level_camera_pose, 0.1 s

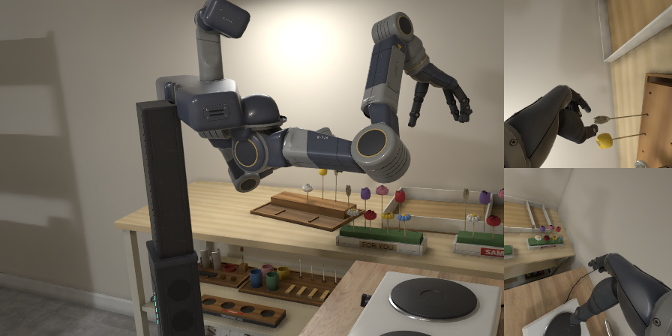R 408 248 1280, 1 100 1, 98 -1 22, 96, tips 15 -12 123, 21 106 124, 4 106 125, -13 107 122, -28 104 102. L 291 543 2055, -19 64 74, -94 9 -32, 15, tips 15 -25 125, 16 -68 125, 6 -43 74, -10 -40 66, -21 -39 60. Base. Camera 743, -2 25 97, 100 7 0
R602562570501600501598499522096t500500500i500500500m500500500r500500500l500500500 L573636764481564574406509468015t500500500i500500500m500500500r500500500l500500500 B500500500

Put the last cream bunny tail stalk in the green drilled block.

Ll501500500
